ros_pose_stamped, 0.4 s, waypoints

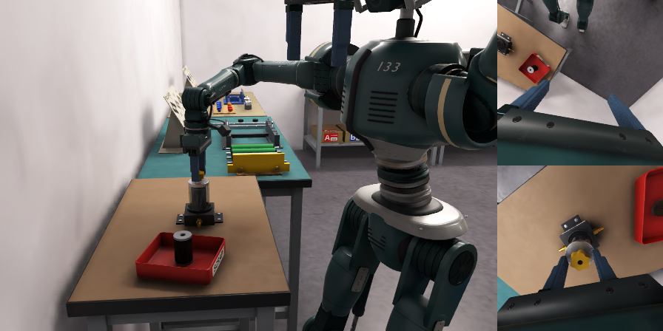R 399 -337 140, 0 0 -100, 59 81 0, 47. L 377 177 488, 0 0 -100, 0 100 0, 110. Base. Camera 744 728 527, -40 -86 -31, -91 42 0
right_pose: {position: {x: 0.3992, y: -0.3371, z: 0.1396}, orientation: {x: 0.312, y: 0.950, z: -0.001, w: 0.003}}
right_gripper: {position: 0.0467}
left_pose: {position: {x: 0.3771, y: 0.1770, z: 0.4876}, orientation: {x: 0.000, y: 1.000, z: 0.000, w: 0.000}}
left_gripper: {position: 0.1100}
base: {forward: 0.0000, left: 0.0000, turn_left: 0.000}

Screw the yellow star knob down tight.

right_pose: {position: {x: 0.3990, y: -0.3370, z: 0.1387}, orientation: {x: 0.002, y: 1.000, z: -0.004, w: 0.001}}
right_gripper: {position: 0.0042}
left_pose: {position: {x: 0.3770, y: 0.1770, z: 0.4873}, orientation: {x: -0.001, y: 1.000, z: 0.000, w: 0.000}}
base: {forward: -0.0002, left: -0.0002, turn_left: 0.000}
